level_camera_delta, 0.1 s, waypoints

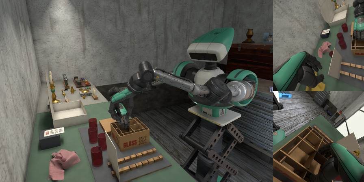R -92 543 1044, 1 100 -1, 47 -2 -88, 67, tips 15 6 124, 21 88 125, 4 87 125, -12 86 122, -28 84 109. L -61 319 686, 0 100 0, 94 0 -35, 15, tips 15 -32 124, 22 -62 126, 4 -62 126, -13 -62 121, -28 -64 109. Base. Camera 651, -1 29 96, 100 2 0

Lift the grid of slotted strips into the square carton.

R501531500499500501486t500513500i500493500m500495500r500498500 L500500500501500500501t500500500i500500500l500500500 B500500500
